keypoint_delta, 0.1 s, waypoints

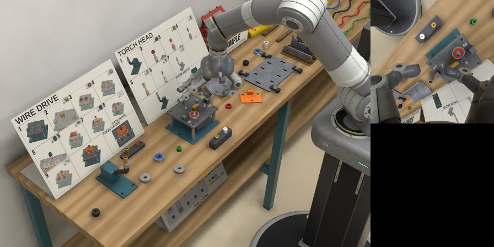R 111 1192 1447, 0 100 0, -100 0 -8, 44, tips 0 -35 158, 30 125 157, 0 33 160, -30 122 159. Base. Camera 2221, 0 68 74, 100 0 0

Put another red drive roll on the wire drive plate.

R501500500500500500500499500t500500500i500501500m500500500r500503497 B436500500
